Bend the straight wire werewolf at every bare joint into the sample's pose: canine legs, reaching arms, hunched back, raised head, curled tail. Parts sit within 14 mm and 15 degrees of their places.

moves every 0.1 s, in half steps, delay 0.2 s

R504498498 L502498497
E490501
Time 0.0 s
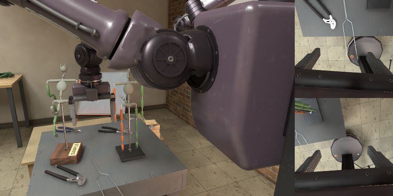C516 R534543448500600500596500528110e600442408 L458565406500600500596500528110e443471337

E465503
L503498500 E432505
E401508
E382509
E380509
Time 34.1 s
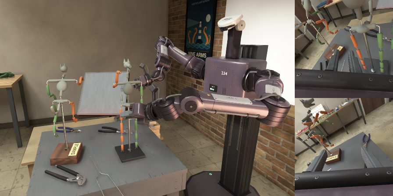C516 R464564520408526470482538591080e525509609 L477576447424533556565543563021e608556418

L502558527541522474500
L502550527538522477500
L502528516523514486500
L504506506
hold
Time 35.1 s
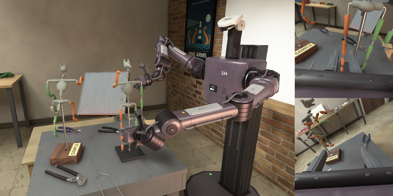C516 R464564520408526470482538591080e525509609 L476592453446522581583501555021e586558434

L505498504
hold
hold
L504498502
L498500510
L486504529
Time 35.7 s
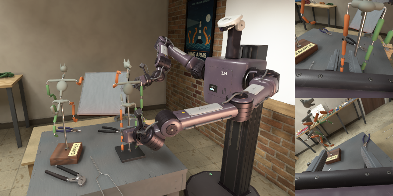C516 R464564520408526470482538591080e525509609 L476592454446522581583501555021e586559434

L479506539
L482506538503500499500
L489504526503502499479
hold
L503498503
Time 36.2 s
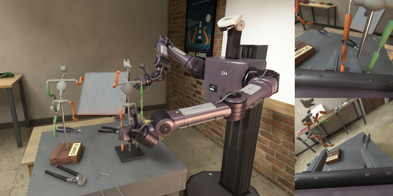C516 R464564520408526470482538591080e525509609 L471594461446521582584500555021e583560438

hold
hold
hold
L507498494493498497500
L511498483478498491500
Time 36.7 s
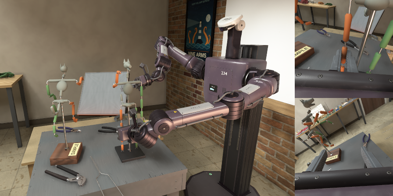C516 R464564520408526470482538591080e525509609 L471594462447521582584500555011e581559440

L516496472465500485500
L518494466459500483500
L519490465458500482500
L518488466458500482500
L518484466456498481500
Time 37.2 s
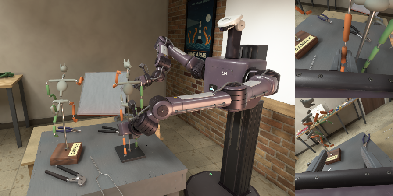C516 R464564520408526470482538591080e525509609 L473594455451548572584505554011e582550437

L518480466456498481500
L517478470458500482500
L515478474461500484500
L513480479470498488510
L508488490485498494500
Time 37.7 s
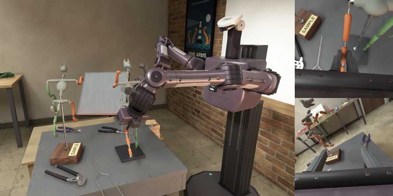C516 R464564520408526470482538591080e525509609 L477590447463581546586511550011e578533444

L506494496
hold
hold
hold
L506506500500498506500
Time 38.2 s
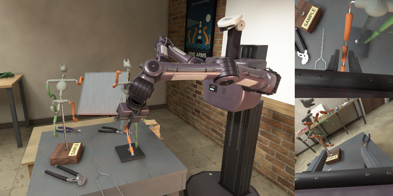C516 R464564520408526470482538591080e525509609 L478588444466586537586513550021e576529449

L505512498499492517500e549508425
L505510493499488528500e572526400
L504504491499486534500e573550409
L504508486498482540500e583568415
L502510484497478549500e595576423
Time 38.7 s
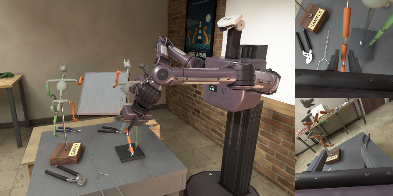C516 R464564520408526470482538591080e525508609 L478590443451580534580525555021e586531435

L502510484497476553500
L504508484497474553500
L506510485499474554500
L507510483498476556500
L509512484497476555500
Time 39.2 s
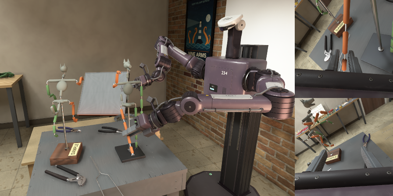C516 R464564520408526470482538591080e524508609 L478593438414549516546557568021e611550417

L511512485496478550500
L508508490497486533500
L503504499499494513500
hold
L500500504
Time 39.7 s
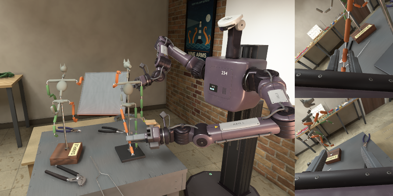C516 R464564520408526470482538591080e524508609 L481595434401511498507569572021e621566416

hold
hold
L502498501500500500479
hold
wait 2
L502498501499500502500
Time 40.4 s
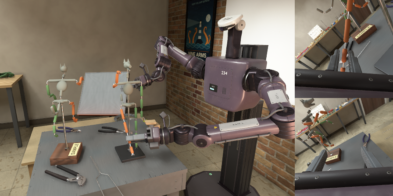C516 R464564520408526470482538591080e524508609 L480595434401511498506569572013e621567416

hold
L500498500493500497500
L501496498476502490500e491478496
L502494496461502484500
L502492496454500481500
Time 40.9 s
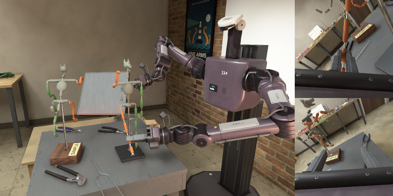C516 R464564520408526470482538591080e524508609 L480595434401513498508572569010e620567416

L502492496451500482500
L502492496451500482500
L501492498452500480500e480464500
L501490498452500480500
L500490500452500480500
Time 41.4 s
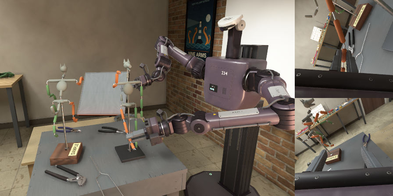C516 R464564520408526470482538591080e524509609 L481593433404527489522592533010e619558415

L500490500452500480500
L501492503454502481500
L501492503458502482500
L501494503467500486511
L501496503482500492500
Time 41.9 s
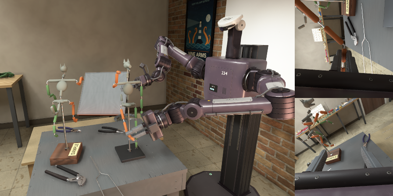C516 R464564520408526470482538591080e524508609 L481591433410537475540592493010e613550416

hold
hold
hold
hold
L506494492500502506500
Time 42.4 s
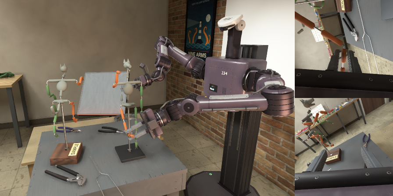C516 R464564520408526470482538591080e524508609 L481590433412538471544588483021e610548417

L512488470498506514500e529496488
L520484458496508520500
L521480459495508522500
L517486470498506516500
hold
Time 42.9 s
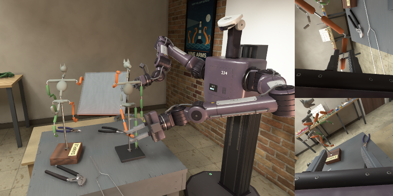C516 R464564520408526470482538591080e524508609 L483588426408528474533592479021e616547415

L501498498499500502500
hold
hold
L502496501498500499500
L503494499496500498479
